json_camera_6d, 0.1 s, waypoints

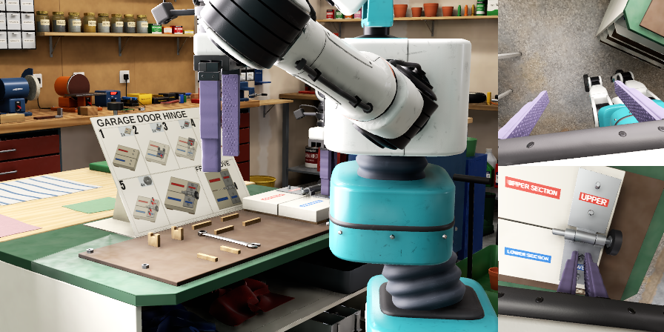R 206 61 1890, 0 99 17, 59 -14 80, 12. L -38 -16 1011, 0 99 17, 16 -16 97, 128. Base. Camera 437, 0 -99 -17
{"right": {"position": [0.206, 0.061, 1.890], "rotation": [-0.808, -0.101, 0.581, 0.590, -0.140, 0.796], "gripper": 0.012}, "left": {"position": [-0.038, -0.016, 1.011], "rotation": [-0.987, -0.026, 0.156, 0.158, -0.165, 0.974], "gripper": 0.128}, "base": [0.000, 0.000, 0.000]}

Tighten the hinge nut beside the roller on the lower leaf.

{"right": {"position": [0.206, 0.060, 1.890], "rotation": [0.021, -0.166, 0.986, 1.000, 0.010, -0.020], "gripper": 0.000}, "left": {"position": [-0.039, -0.015, 1.011], "rotation": [-0.988, -0.026, 0.155, 0.157, -0.165, 0.974], "gripper": 0.128}, "base": [0.000, 0.000, -0.001]}
